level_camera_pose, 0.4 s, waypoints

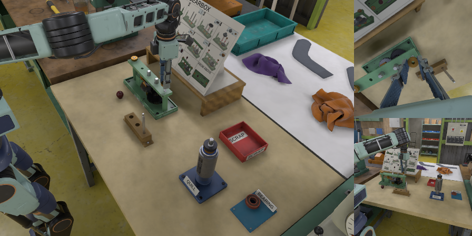R -14 656 848, 0 100 0, 34 0 -94, 27. Base. Camera 826, 3 71 70, 100 -5 0
R497664462500600500534500406027 B500500500

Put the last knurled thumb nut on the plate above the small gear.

R497664462501600500534500406018 B500499500
